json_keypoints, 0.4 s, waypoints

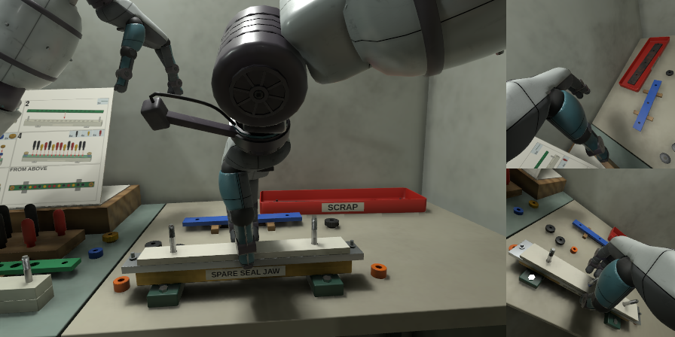R 562 53 66, 2 0 -100, 82 58 1, 47, tips 21 24 153, 34 91 154, 9 92 154. L 676 360 312, 0 0 -100, -100 0 0, 119, tips 21 14 152, 30 -130 154, 6 -130 154. Base. Camera 231 -173 242, 83 53 -17, 53 -85 -3
{"right": {"points": [559.3, 53.6, 185.9, 534.2, 33.9, 65.4, 588.9, 72.8, 66.4], "thumb": [21.3, 23.8, 153.1], "index": [33.9, 91.2, 154.1], "middle": [8.9, 91.5, 154.3]}, "left": {"points": [676.5, 360.0, 432.4, 606.9, 359.9, 312.5, 745.9, 359.9, 312.3], "thumb": [21.4, 13.5, 151.9], "index": [29.9, -129.6, 153.6], "middle": [5.8, -130.1, 154.5]}, "base": [0.0, 0.0, 0.000]}

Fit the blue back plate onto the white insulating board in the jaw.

{"right": {"points": [562.6, 55.5, 242.2, 537.6, 35.9, 121.8, 592.2, 74.7, 122.7], "thumb": [21.4, 23.1, 153.1], "index": [33.9, 91.3, 154.1], "middle": [8.8, 91.3, 154.2]}, "left": {"points": [676.4, 360.0, 432.4, 606.8, 359.9, 312.5, 745.8, 359.9, 312.4]}, "base": [-0.1, 0.0, 0.000]}
